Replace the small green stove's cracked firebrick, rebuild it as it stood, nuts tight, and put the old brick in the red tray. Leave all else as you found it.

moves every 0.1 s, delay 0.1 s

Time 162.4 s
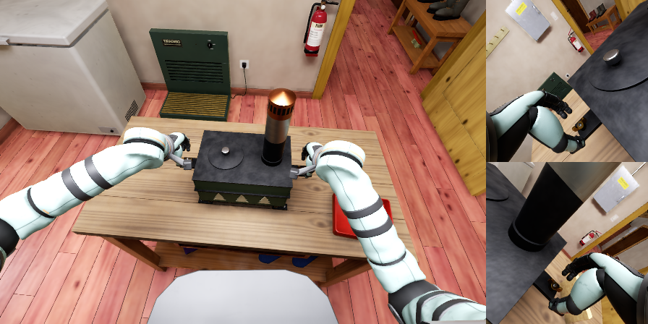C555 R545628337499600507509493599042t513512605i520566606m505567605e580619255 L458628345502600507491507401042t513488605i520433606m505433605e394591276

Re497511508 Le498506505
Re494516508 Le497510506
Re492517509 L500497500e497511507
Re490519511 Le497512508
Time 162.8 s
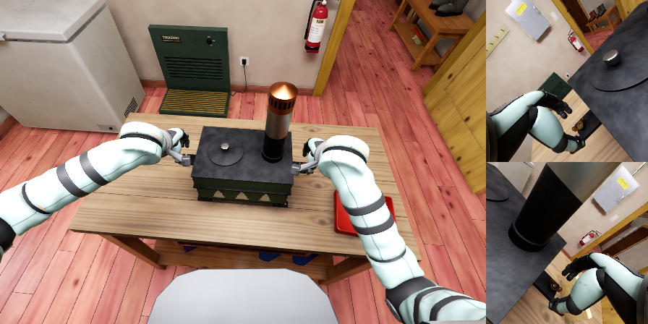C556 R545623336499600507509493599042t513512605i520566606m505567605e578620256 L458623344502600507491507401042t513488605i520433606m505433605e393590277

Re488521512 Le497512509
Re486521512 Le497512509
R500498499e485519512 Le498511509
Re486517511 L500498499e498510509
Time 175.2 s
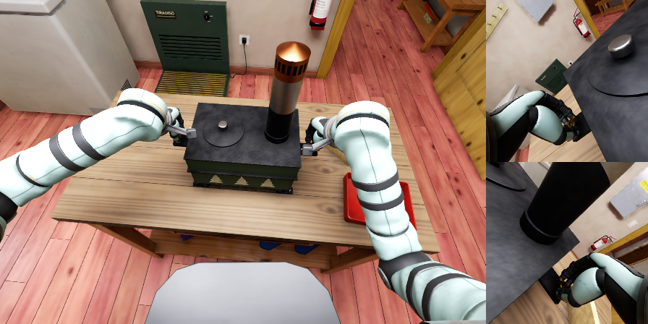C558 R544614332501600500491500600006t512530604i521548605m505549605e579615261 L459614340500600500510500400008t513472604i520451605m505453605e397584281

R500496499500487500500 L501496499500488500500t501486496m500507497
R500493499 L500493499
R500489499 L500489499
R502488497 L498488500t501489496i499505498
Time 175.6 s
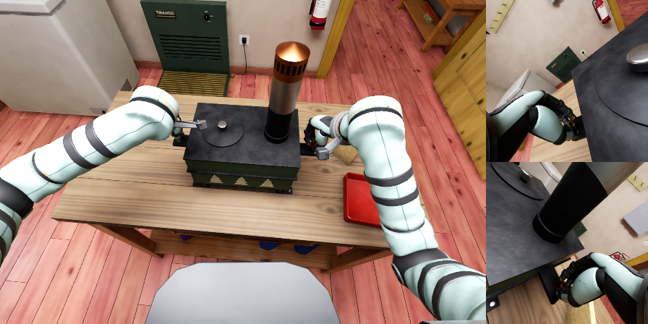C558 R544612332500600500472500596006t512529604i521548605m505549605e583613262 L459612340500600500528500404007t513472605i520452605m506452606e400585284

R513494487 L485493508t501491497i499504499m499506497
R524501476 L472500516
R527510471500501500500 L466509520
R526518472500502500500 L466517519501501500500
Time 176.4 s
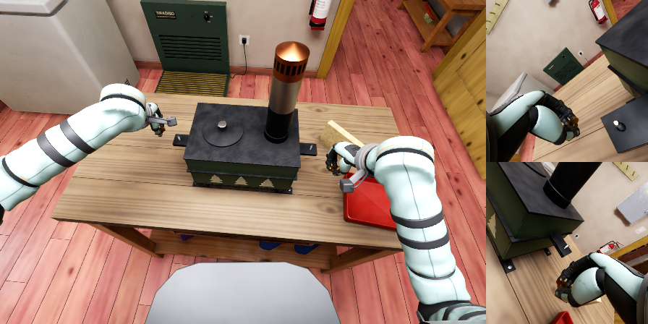C558 R557623320500600500484500599006t512530604i521548605m505549605e589617240 L443622350500600500517500401007t513472605i520452605m505453605e391584276

R500540499500515500500 L500542498500516500500t501487496i499506498
R500536499500513499500 L501538498501514500500m500507497
R500526499500508499500 L501528498501508500500
R500516499 L501516498500503500500
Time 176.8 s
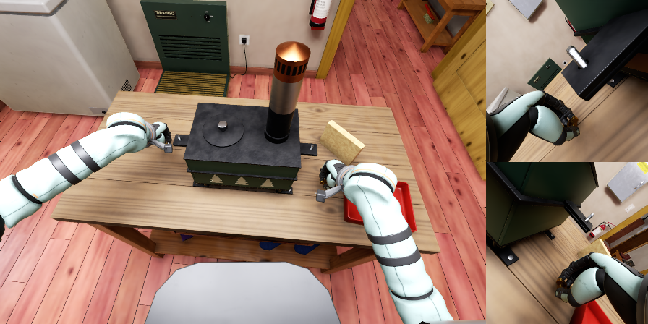C558 R558641319500600500506500600006t512530604i521548605m505549605e583620231 L442641350500600500494500400007t513472604i520452605m504453605e391588272

R500507499 L501506499t501489497i499505498m500506497
Lt500491497i499504498
hold
hold
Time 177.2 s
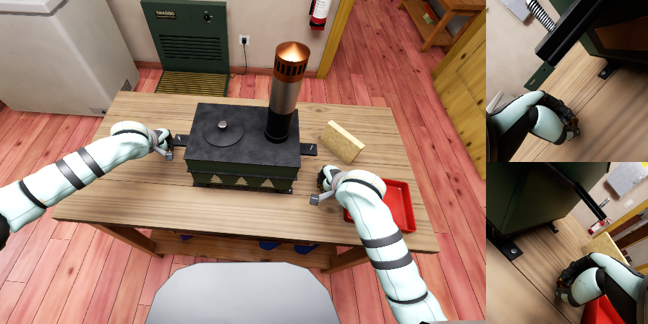C558 R557645319500600500509500600006t512530604i521548605m505549605e583620230 L442645350500600500491500400007t513472604i520452605m505453605e392590271

Rt501506498i499497499m500497499 Lt500495499i500502500m500503499
Rt500501500i500501500m500499500 Lt500499500i500500501m500500501
Rt500499500m500501500 Lt500501500i500499500m500499500
Rt500499500i500502500m500502500 L500500499t500501500i500499500m500498500
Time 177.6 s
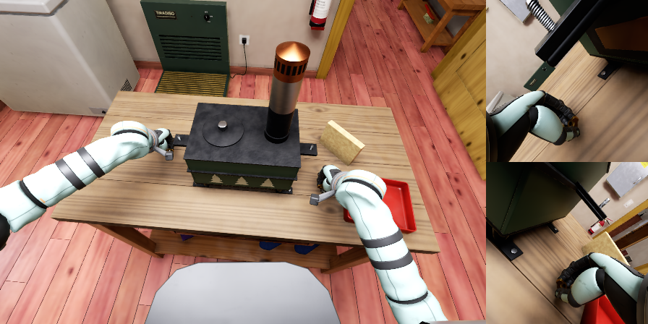C558 R557645319500600500509500600008t512529604i521549605m505549605e583620230 L442645350500600500491500400008t513473605i520451605m505452606e392590271

Rt500498500i500502500m500502500 Lt500502500i500498500m500497500
Rt500497500i500503500m500503500 Lt500503500i500497500m500497500
Rt501490500i500511500m500510500 Lt500509500i500490500m500489500
Rt501488500i500511500 Lt500512500i500487500m500486500
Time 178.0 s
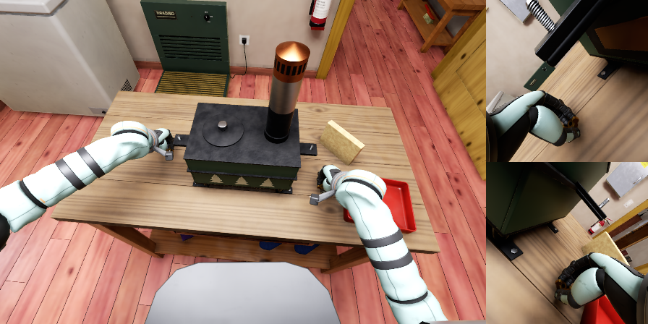C558 R557645319500600500509500600012t512527604i521551605m505552605e583620230 L442645350500600500491500400012t513474604i520449605m505450605e392590271

Rt501489500i499511500m501507500 Lt500512499i500487499m500486499
Rt500496500i499505500m501504500 Lt500509499i500490499m500490499
Rt500501500i499501500 Lt500506500
Lt500498501i500497501
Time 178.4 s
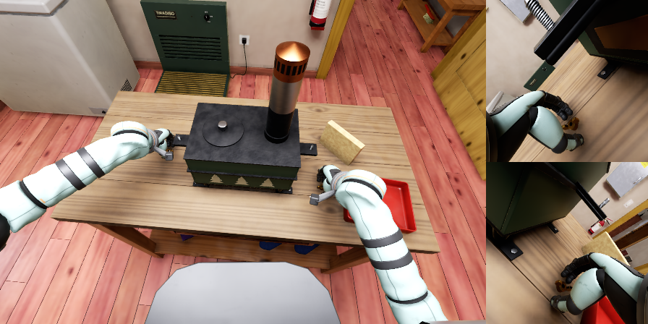C558 R557645319500600500509500600034t513515604i520563605m505561605e583620230 L442645350500600500491500400037t513485604i520436604m505435604e392590271

Ri500499500 Lt500490500i500503501m500503501
Ri500498500 Lt501484498i500507500m500507500
Rm500499500 Lt501484497i500508499m500508499
Lt501489498i499507499m500506499
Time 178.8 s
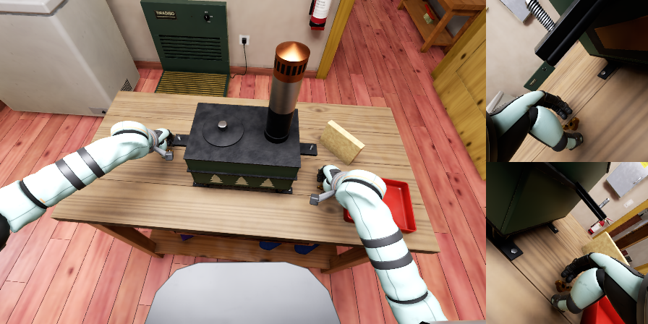C558 R557645319500600500509500600032t513518604i520562605m506562605e583620230 L442645350500600500491500400026t513476603i520437605m505438605e392590271

R500491499500500502500t500493500i500507500m500507500 L501490499500499498500t500496499i499504500
R500476499501500505500t500487500i500515500m500515500 L501473499501498496500t499504501i500500501m500499500e491488502
R501463499501500508500t500483500i500518500m500517500 L501458499501498492500t499512502i501496501m500496501
R502457499501500513500t500484500i500515500m500515500 L501451498501496486500t499513503
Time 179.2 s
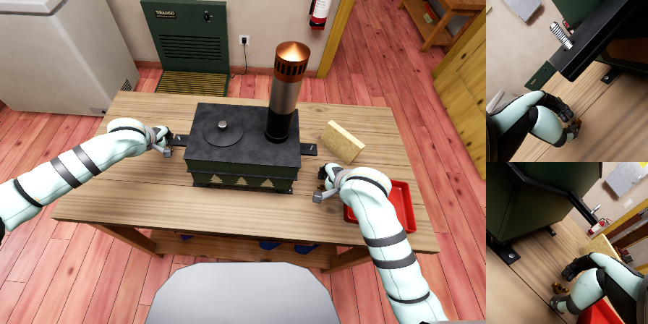C558 R557638319495600500509500600049t513509604i520571605m506571605e582620231 L443638350504600501493501400019t513472602i519441605m505441604e388585271

R503456499501500516500 L502447499501495483500m500497501
R503456499502500516500m500504500e506498515 L502447499501495483500t500505501
R502457500502500516500 L503448498501495483500t500502500
R502457500501500517500 L505450498502495483500
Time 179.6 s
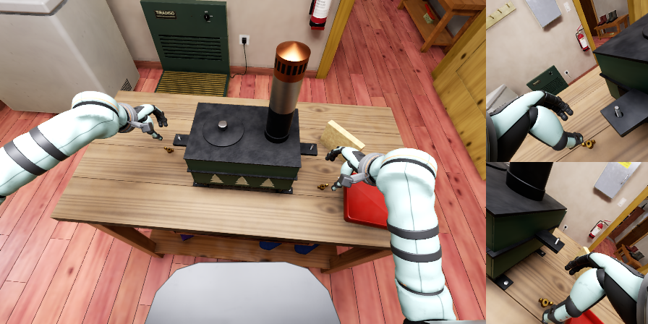C558 R558619319472596503509500600073t513496604i520583605m506582605e584619237 L444615350529596504501504400033t513483605i520438605m505437605e382577269

R498459501501500518500 L509455496502494483500
R492463504502500518500 L515462494501494482500
R483470510502500518500e496498520 L523471491501495482500
R474478516501500518500e482502521 L531480488502495482500
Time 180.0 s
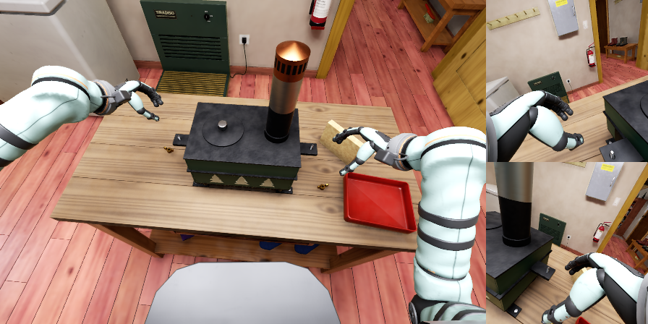C558 R555603320450587505509500600074t513496604i520583605m506582605e588617243 L449598349550586509510504401034t512484605i520438605m505437605e379574267

R467485519502500518500e471505519 L538488486502495482500
R462489521502500517500e474504514 L544496484502495483500
R462495520502500515500e487500509 L547500482501495483500
R466501515501500511500e493500504 L549501482501495483500
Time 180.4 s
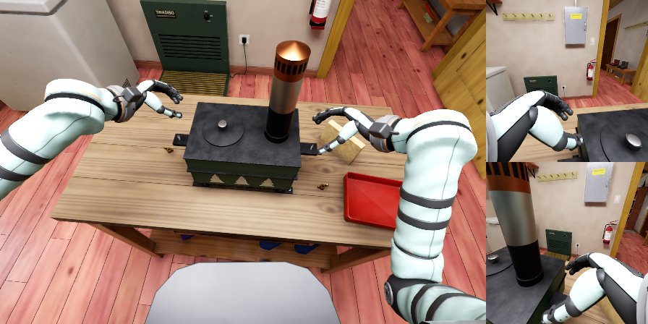C558 R541596329429570506509500600074t513496604i520583605m506582605e578618252 L466592343570570516519503402034t512484605i520438605m505437605e385584267

R470507509501500507500e494502500 L545501484502495486500
R474512504e497502497 L535501489501497491500
R479512501e494503496 L523501494501499496500
R483509500e494502498 L509500497
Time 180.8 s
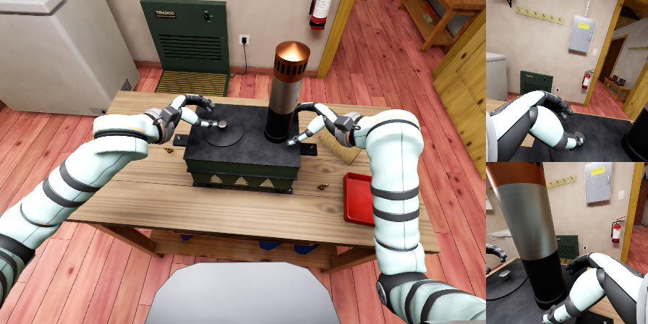C558 R526599334422562506508500600074t513496604i520583605m506582605e576618252 L485593337581554522526500403034t512484605i520438605m505437605e399600266

R488504500e500500499 L501499498500500499500
R495501499e502499500
Rm499500500
hold
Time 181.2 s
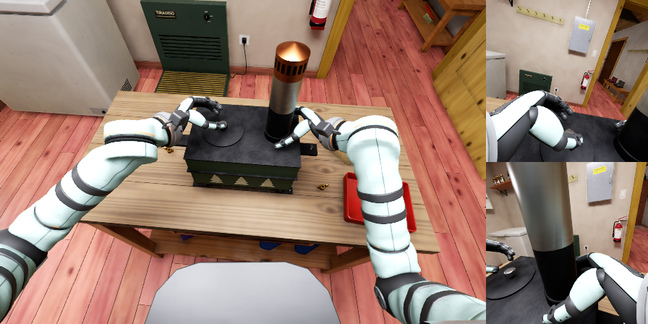C558 R521601334422562507509500600074t513496604i520583605m506583605e575619252 L487593337582553522526500403034t512484605i520438605m505437605e402602266

hold
L500499500
Rm498499500
hold
Rm498499501
Rm497499501 L501503499
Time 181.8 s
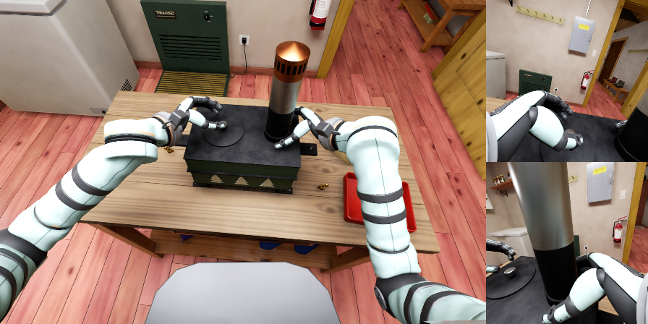C558 R521601334422562507508500600074t513496604i520583605m506583605e575619252 L487593337582553522526500403034t512484605i520438605m505437605e402602266

L501512499
L501516499
L500516499
Rm497498500 L500511500
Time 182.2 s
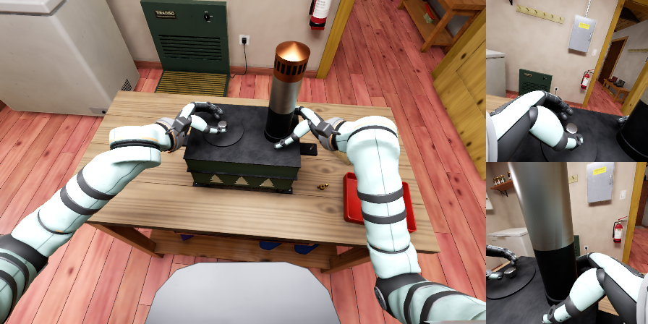C558 R521601334422562507508499600074t513496604i520583605m506583605e575619252 L487599337582553522526500403034t512484605i520438605m505437605e402605263

L500505499
hold
L501501500m499500501
Lt500494500i500505500m499504501
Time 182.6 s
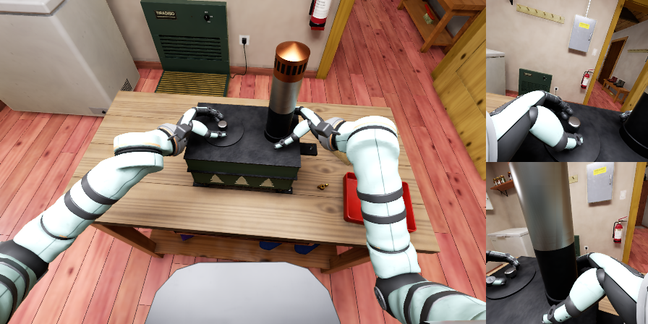C558 R521601335422562507508499600074t513496604i520583605m505583605e575619252 L487601337582552522526501403034t512484605i520438605m506437605e403605262

hold
Lt500494500i500505500m499504500
Lt500495500i500505500m499505500
Lt500500499i500505500m499505500
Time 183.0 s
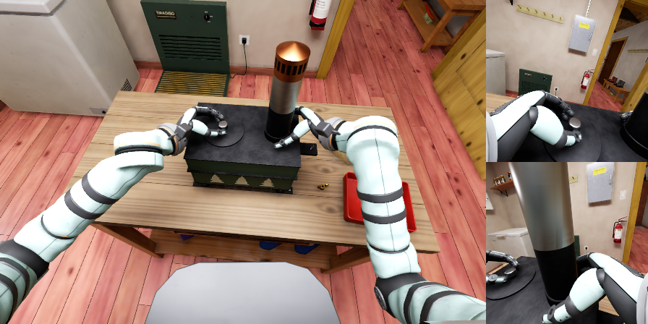C558 R521601335422562507508499600074t513496604i520583605m505583605e575619252 L487601337582552523526501403025t513479605i520443605m506439605e403605262

Rm498497501 Li500505500
Li500505500m499506500
Lm499506499
Lt500501501i499500500m499507500
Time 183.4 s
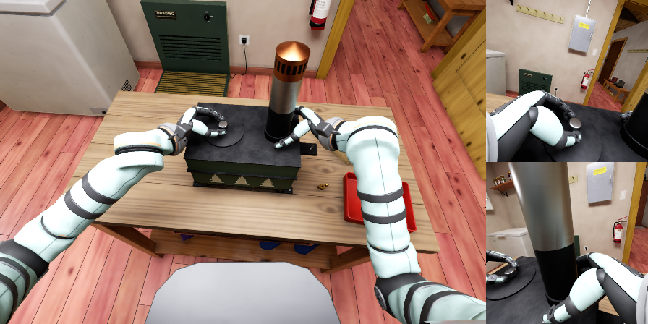C558 R521601335422562507508499600074t513496604i520583605m506583605e575619252 L487600337582552523526501403022t512479604i520448606m507441606e403605262

Rm497497500 Lm499507499
Lt500501500m499507499
Lm499508499
hold
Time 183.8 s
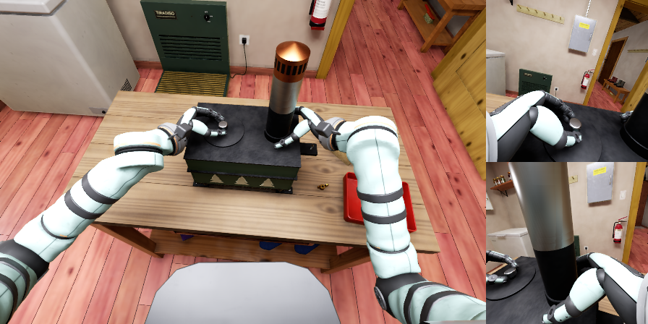C558 R521601335422562507508499600074t513496604i520583605m505583605e575619252 L487600337582552523526501403022t512480605i520447606m507444606e403605262

Lm499507499
Lm499508499
hold
Lt501496500i500504499m498504498
Lt501487498i500507498m498508496
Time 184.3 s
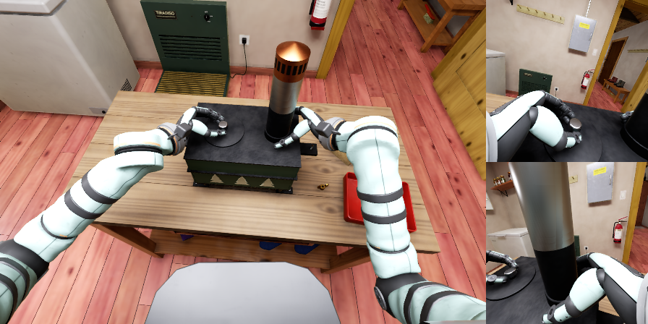C558 R521601335422562507508499600074t513496604i520583605m505583605e575619252 L487600337582552523526501403020t512481604i519447606m507448607e403605262

Lt502480494i499511496m498511494
Lt502480494i498511496m498513494
L501500499t502480493i498512496m498514494
L500498499i498513496
L500494499
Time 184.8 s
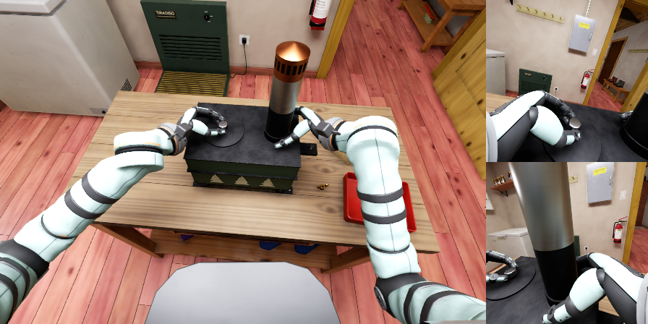C558 R521601335421562507508499600074t513496604i520583605m505583605e575619252 L487600337582552522526500403015t512477604i520449605m506449606e403605262

L501488498
L501487498
Lt505478493i498510496m499511495
L499494499
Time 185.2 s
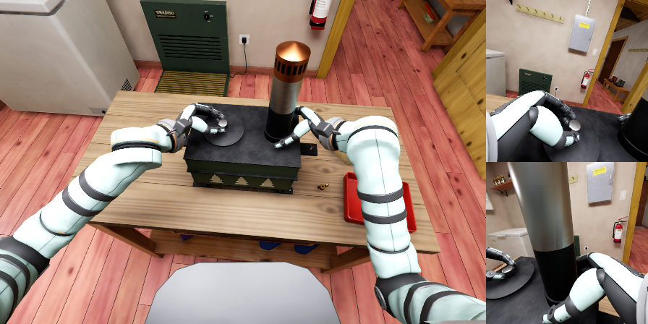C558 R521601334422562507508499600074t513496604i520583605m505582605e575619252 L488597337582553522526500403014t510478604i520451605m505451606e403604264

hold
L500497499
L494495500
L482490501
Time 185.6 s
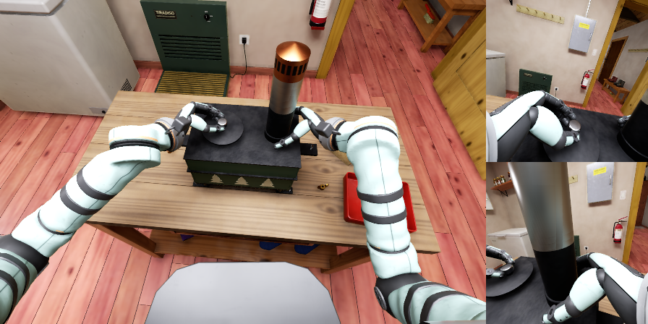C558 R521601334422562507508499600074t513496604i520583605m505582605e575619252 L487597337582553522526500403014t510478604i520451605m505451606e402603264

L470489504500499500500
L462493509500497500500t507478493m500510496
L458497512500495500500
L457499514500494500500e477483488
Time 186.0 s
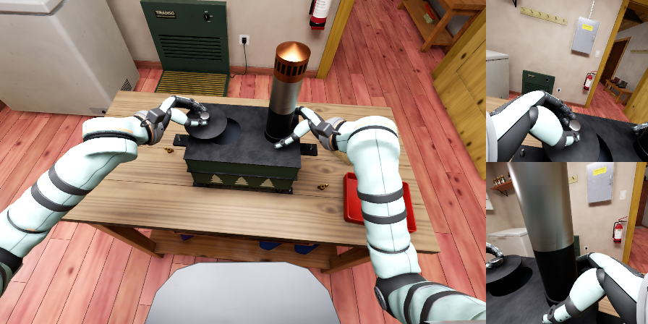C558 R521601334422562507508499600074t513496604i520583605m505582605e575619252 L475594340582553524528500404014t510478604i520451605m505451606e394598261

L457499515500494500500e479483489
Rm498499500 L457499515500494501500e482484489
Rm498499501 L458500514500494500500e484485490
L458500514500494500500i497511495e485485491
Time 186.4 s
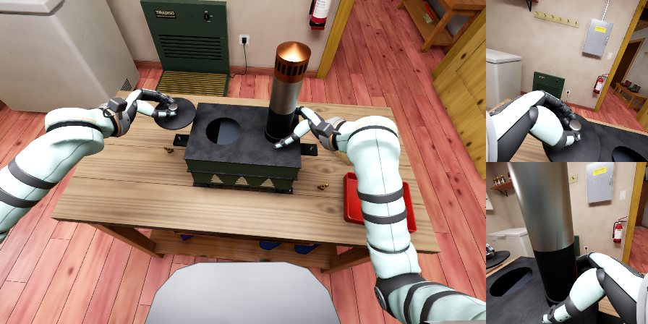C558 R521601334422562507509499600073t513496604i520583605m505582605e575619252 L454595347579553531537500407014t511478604i520451605m505451606e382589255

L458499514500494500500e487485493
L458499514501494500500e489485494
L458502514500493501500e491487495
Rm498500500 L459505514500493501500e494491497
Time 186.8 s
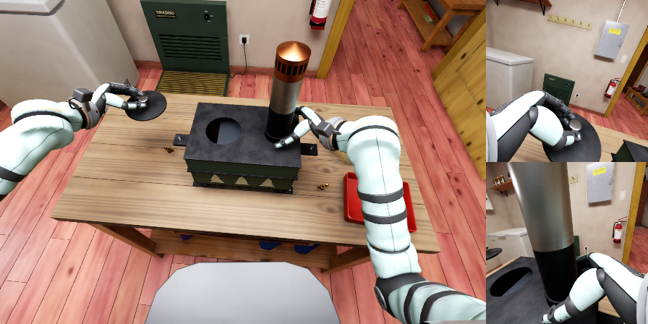C558 R521601334422562507509499600073t513496604i520583605m505582606e575619252 L434596354576553538545500411015t512478604i519451605m505452606e377582251

L463512513500493500500e498498497
L468522511500493500500e502506497
Rm499500500 L477530507500493500500t505477492i499511496m500508496e507513497
L486535504500494500500
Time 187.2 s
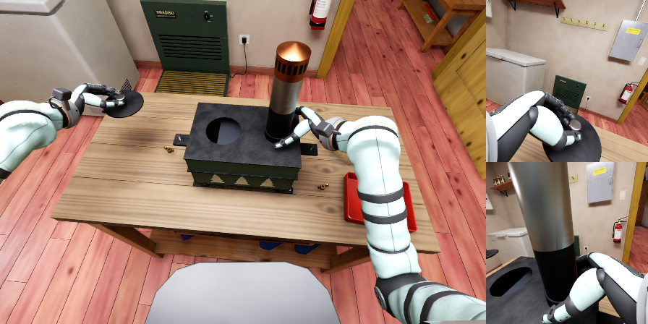C558 R521601334422562507509499600074t513496604i520583605m505582605e575619252 L418604360571553546554500416015t512478604i519451605m505452606e378584250

L494537501500495501500
L499540499500496501500
Rm498501500 L501540499500496500500
L502540498500496500500
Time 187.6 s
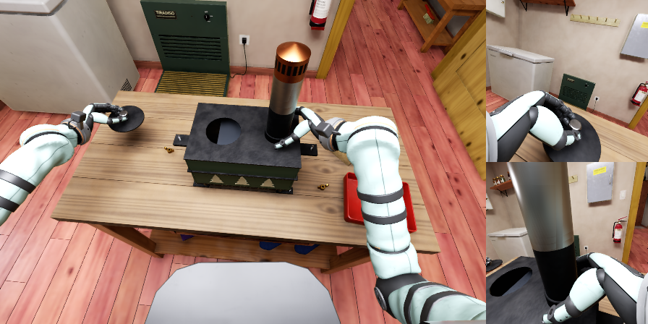C558 R521601334422562507509499600074t513496604i520583605m506582605e575619252 L415622362568553551560500420015t512478604i520450605m506451606e385595248

L502537498500497500500
Rm498501501 L502532498500497500500
L502524498
L501516499
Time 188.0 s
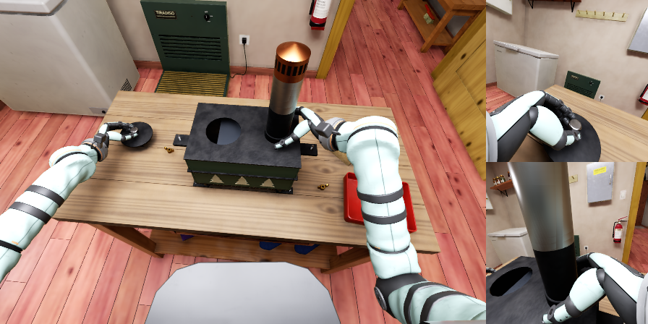C558 R521601334422562507509499600074t513496604i520583605m506582605e575619252 L415637361566553554563500423015t512478604i520450605m506451606e391601248

L501509499t502488497i499506498m500504498
Lt499500500i500501500m500501500
Lt499501500i500499500m500499500
Lt500502500i500499500m500498500
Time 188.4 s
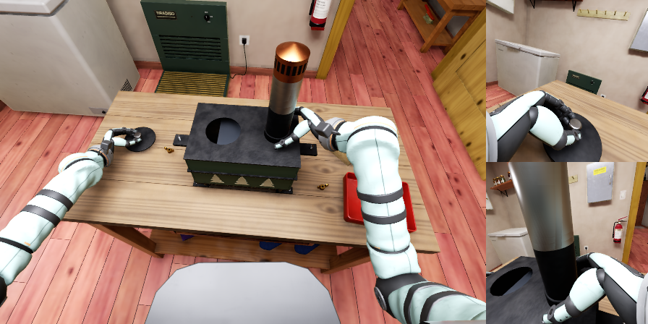C558 R521601335422562507509499600074t513496604i520583605m506583606e575619252 L415642362566552554564500423016t513478604i520449606m506450606e392602249

Lt500502500i500498500m500497500
Lt500502500i500497500m500496501
Lt500507499i500490499m500486500
Lt500506500m499484500
Rm497500499 Lt500502500i500493500m499484500
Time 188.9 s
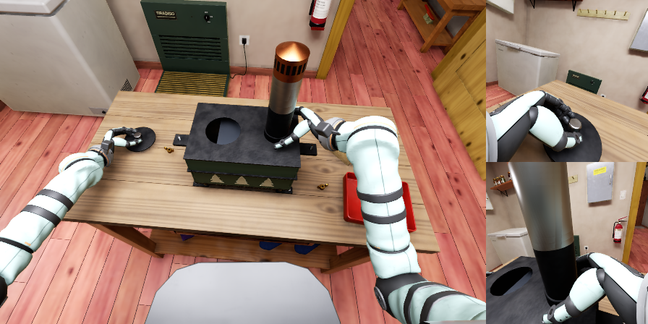C558 R521601335422562507508499600074t513496604i520583605m506583606e575619252 L415642362566552554564500423028t512484604i520443605m506444605e392602249

Lm498489499
Lm498492500
Lm498495501
Lm498498501
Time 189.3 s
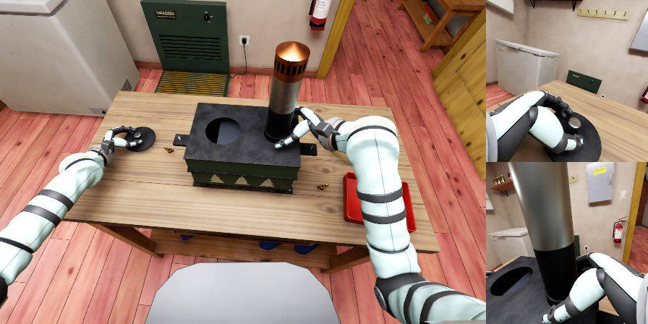C558 R521601335422562507508499600074t513496604i520583605m505583605e575619252 L415642362565552554564500423037t512485604i520438606m505432604e392602249

Rm498499501 Lm499499502
Lt500499500m499500502
L500494499m499501502
L501481499m499501501
L506468497497499499500t500496500i500506500m500505500
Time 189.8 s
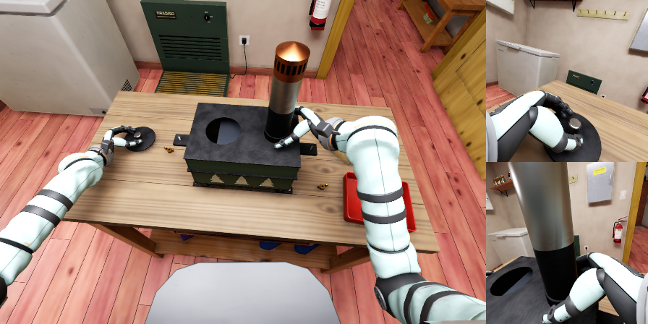C558 R521601335422562507508499600074t513496604i520583605m505583605e575619252 L415640362565553554564500423036t512484604i520438606m504433606e391602248

L513461492492498498500m501507499
L519458488487498497500t500496500i500506500e491492501
L524457486485498496500t500496500m501506499e489487508
L525457486484498496500i500501500m500505500e490484515
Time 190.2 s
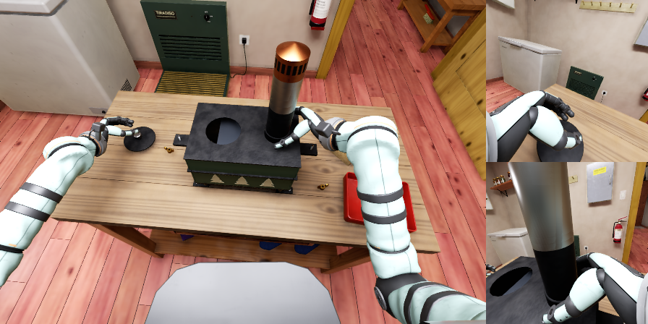C558 R521601335422562507509499600074t513496604i520583605m505583605e575619252 L421623358566558548566487426026t512480604i520444606m505440605e389599248

L526457485483498496500t500499500i500502500m500501500e490481521
L527457485483498495500t501492498i499505499m500503499e490477527
L527458485483498495500t500498500i500501500m500501500
L529463486482498495500t501492498i500503499m500505499
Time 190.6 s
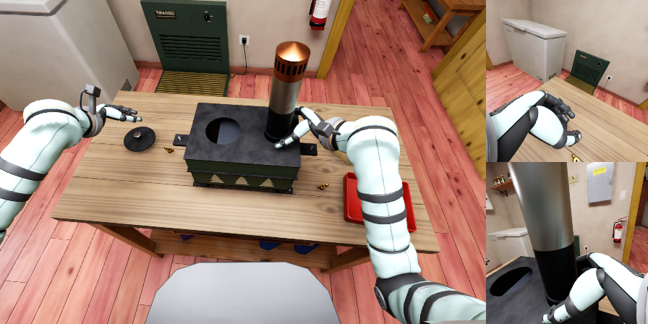C558 R521601335422562507509499600074t513496604i520583605m505583605e575619252 L431607352568563538567467434020t513477604i520446605m505443605e385593255

L532468487482498495500t500502501i500497500m500500501
L536474488482498496500i500497500
L540480489482498496500
L543487490482497495500
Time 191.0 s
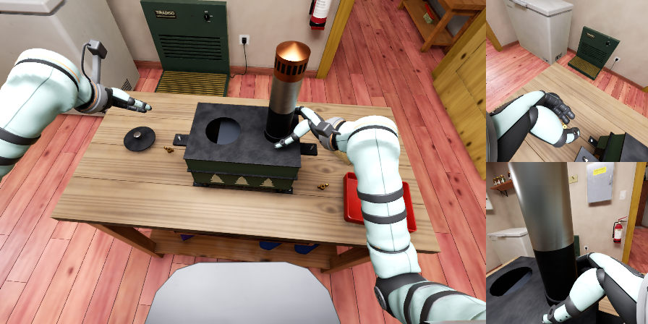C558 R521601334422562507509499600074t513496604i520583605m505583605e575619252 L445594346571566524567447448017t513475604i520446605m505445605e385580270

L547494491483498495500t500501500
L550499492483499495500e511447536
L547501492484498495500e507416534
L541502494484497496500e517420530
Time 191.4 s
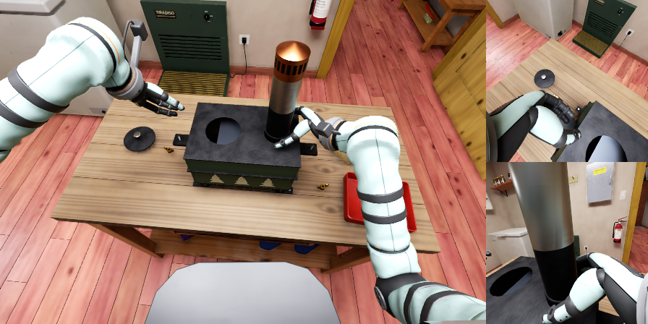C558 R521601334422562507509499600074t513496604i520583605m505583605e575619252 L466591341575565508564431465020t513476604i520444605m505444605e391565287

L542502494484497496500e530442528
L545503494485496496500e536462525
L543506495487497496500e537481522
L536510495490498497500e532495517
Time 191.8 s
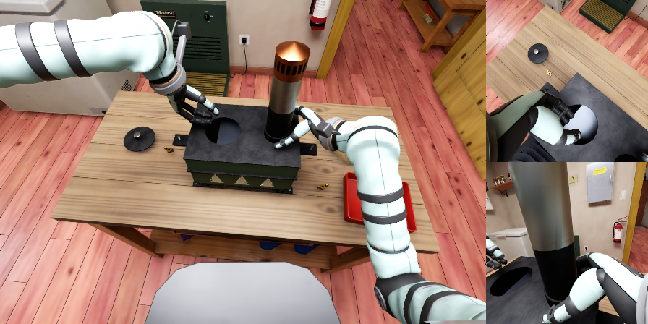C558 R521601334422562507508499600074t513496604i520583605m506583605e575619252 L488594338579561496560421489020t513477604i520444605m505444605e406537301

L525516496495499498500e522503511
Rm497499500 L515519498
L508518499
L505514499500500500500
